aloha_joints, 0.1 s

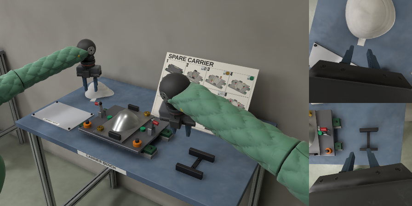R joints 106 39 -85 115 -94 87 62, 732 -62 175, 38 10 -92, 25 -97 0, 37. L joints 94 50 -83 61 -93 100 39, 943 580 69, -1 0 -100, 46 -89 0, 40. Torso joints 469. Base. Camera 12 -466 726, 72 51 -48, 57 -82 -1
[1.645, 0.877, -1.449, 1.070, -1.619, 1.746, 0.673, 0.36, 1.848, 0.689, -1.490, 2.002, -1.637, 1.512, 1.079, 0.33, 0.469, 0.000, 0.000, 0.000]

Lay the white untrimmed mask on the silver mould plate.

[1.638, 0.881, -1.450, 1.080, -1.623, 1.735, 0.677, 0.36, 1.847, 0.690, -1.491, 2.002, -1.637, 1.512, 1.079, 0.33, 0.470, 0.000, 0.000, 0.000]
